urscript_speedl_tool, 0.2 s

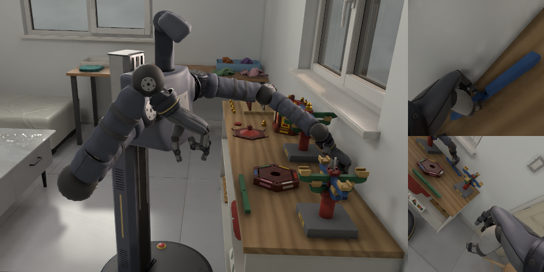R -19 362 826, 0 100 -1, 98 0 21, 29, tips 15 16 125, 15 77 126, 7 43 74, -10 40 66, -22 39 59. L 577 669 1347, 2 99 15, -99 0 15, 6, tips 15 -30 124, 16 -57 126, 7 -44 72, -10 -40 63, -21 -40 57. Base. Camera 694, 1 35 94, 100 -3 0

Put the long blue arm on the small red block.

speedl(in_tool([0.000, 0.000, 0.000, 0.00, 0.00, 0.00]), a=5) # right
rq_move(178) # right
set_thumb([0.000, 0.000, 0.000]) # right
set_index([0.000, 0.000, 0.000]) # right
set_middle([0.000, 0.000, 0.000]) # right
set_ring([0.000, 0.000, 0.000]) # right
set_little([0.000, 0.000, 0.000]) # right
speedl(in_tool([0.003, 0.067, -0.143, 0.00, 0.02, -0.02]), a=5) # left
rq_move(255) # left
set_thumb([0.001, -0.007, 0.002]) # left
set_index([0.005, 0.008, 0.000]) # left
set_middle([0.000, -0.001, -0.014]) # left
set_ring([0.000, 0.000, -0.009]) # left
set_little([0.001, -0.001, -0.008]) # left
set_base([0.000, 0.000, 0.00])
